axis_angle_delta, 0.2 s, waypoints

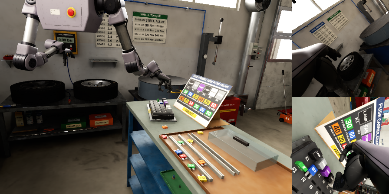R 346 -518 142, -63 -11 -77, 30 -95 -11, 17, tips 15 24 108, 23 68 109, 5 44 74, -11 40 66, -27 37 59. L 408 288 310, 47 8 -88, -88 10 -46, 96, tips 15 12 123, 26 -105 124, 5 -106 125, -16 -106 122, -40 -102 103. Base. Camera -1001 -590 508, 94 15 -29, 18 -98 5

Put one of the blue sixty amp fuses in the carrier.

right position: -0.1 1.1 -0.7; rotation: -0.24 -0.44 -0.87 17.3; gripper: 1.9; thumb: 0.0 -0.2 0.0; index: 0.0 0.2 0.0; middle: 0.0 0.0 0.0; ring: 0.0 0.0 0.0; little: 0.0 0.0 0.0
left position: 0.0 0.0 0.0
base: 0.0 0.0 0.0
